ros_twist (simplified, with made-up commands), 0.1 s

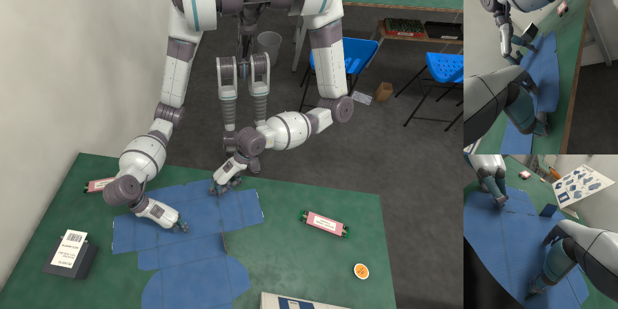R 630 -398 21, 1 0 -100, 62 78 0, 71, tips 21 -5 153, 21 119 155, 9 54 89. L 526 -175 4, 27 3 -96, -41 91 -9, 29, tips 22 -23 134, 24 -92 135, 8 -55 93. Base. Camera 897 -195 930, -50 6 -86, 15 99 -2

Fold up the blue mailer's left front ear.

right_twist: {linear: {x: 0.000, y: 0.000, z: 0.000}, angular: {x: 0.00, y: 0.00, z: 0.00}}
right_gripper: {position: 0.056}
right_thumb: {thumb_x: -0.002, thumb_y: 0.036, thumb_z: 0.011}
right_index: {index_x: 0.000, index_y: -0.036, index_z: 0.007}
right_middle: {middle_x: 0.000, middle_y: 0.000, middle_z: -0.014}
left_twist: {linear: {x: 0.005, y: -0.010, z: 0.047}, angular: {x: 0.00, y: 0.00, z: 0.00}}
left_gripper: {position: 0.027}
left_thumb: {thumb_x: 0.000, thumb_y: 0.000, thumb_z: 0.000}
left_index: {index_x: 0.000, index_y: 0.000, index_z: 0.000}
left_middle: {middle_x: 0.000, middle_y: 0.000, middle_z: 0.000}
cmd_vel: {linear: {x: 0.000, y: 0.000}, angular: {z: 0.00}}
